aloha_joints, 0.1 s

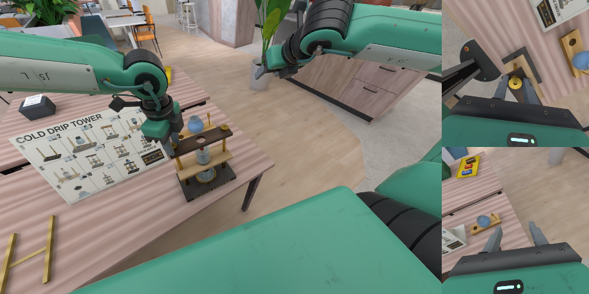R joints 143 69 -120 130 -104 74 65, 538 -331 1147, 71 -4 -71, -6 -100 0, 60. L joints 121 21 -106 115 -65 75 147, 440 14 1027, 0 0 -100, 86 -51 0, 32. Torso joints 574. Base. Camera 127 -28 1361, 61 -21 -77, -33 -94 0
[2.108, 0.361, -1.847, 2.011, -1.139, 1.310, 2.561, 0.29, 2.500, 1.212, -2.091, 2.266, -1.809, 1.283, 1.126, 0.54, 0.574, 0.000, 0.000, 0.000]

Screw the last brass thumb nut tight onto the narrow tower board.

[2.103, 0.364, -1.842, 2.010, -1.142, 1.317, 2.525, 0.24, 2.500, 1.211, -2.092, 2.266, -1.809, 1.282, 1.127, 0.54, 0.574, 0.000, 0.000, 0.000]
